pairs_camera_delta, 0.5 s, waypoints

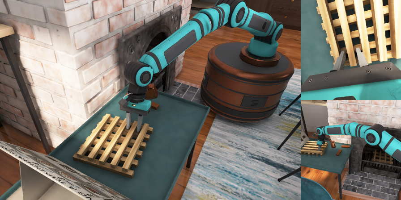R -68 109 859, -11 92 38, -95 -21 22, 34. Base. Camera 1100, 3 -80 -60

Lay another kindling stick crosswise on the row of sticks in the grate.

position x=+0 y=+3 z=+3 grip=-24 | base forward=+0 left=+0 turn_left=+0.0
